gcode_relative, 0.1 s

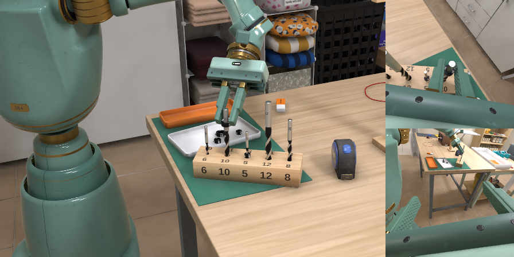R 436 -97 294, -20 94 -27, 88 30 38, 110. L 386 662 123, 77 -8 -63, -10 -99 0, 18. Camera 1251 901 548, -84 -30 -44, -30 95 -7

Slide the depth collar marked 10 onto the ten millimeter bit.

T2 G91 G1 X-0.3 Y-0.2 Z-12.3 A0.0 B0.0 C0.0 S10.0
